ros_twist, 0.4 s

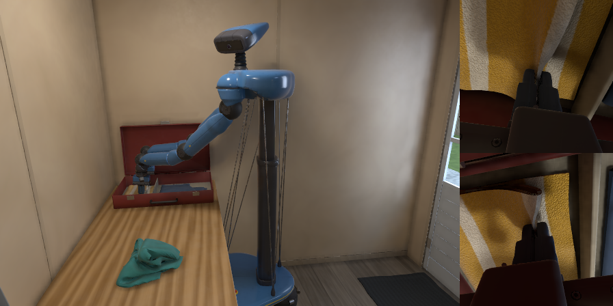R 659 -189 52, 5 1 -100, -99 -15 -5, 4. L 641 2 54, 10 1 -100, -98 -14 -10, 7. Base. Camera 34 1678 785, 4 -96 -27, -100 -3 -2

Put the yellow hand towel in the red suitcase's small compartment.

right_twist: {linear: {x: -0.001, y: 0.001, z: 0.035}, angular: {x: 0.00, y: -0.01, z: -0.02}}
right_gripper: {position: 0.000}
left_twist: {linear: {x: -0.011, y: -0.002, z: 0.034}, angular: {x: 0.00, y: 0.01, z: 0.00}}
left_gripper: {position: 0.007}
cmd_vel: {linear: {x: 0.000, y: 0.000}, angular: {z: 0.000}}
